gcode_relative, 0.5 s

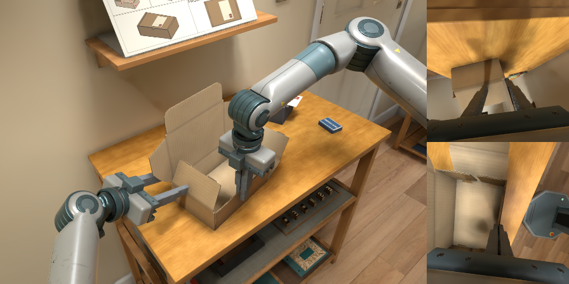R 560 0 50, 4 0 -100, -100 -1 -4, 3. L 690 116 93, 6 -90 -42, 99 2 11, 58. Base. Camera 224 455 668, 54 -57 -62, -74 -67 -3

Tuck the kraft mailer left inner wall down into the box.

T1 G91 G1 X-0.1 Y-0.4 Z0.1 A0.0 B0.0 C0.0 S0.0
T2 G91 G1 X-1.1 Y-32.0 Z-12.0 A-14.7 B3.5 C-1.1 S55.0
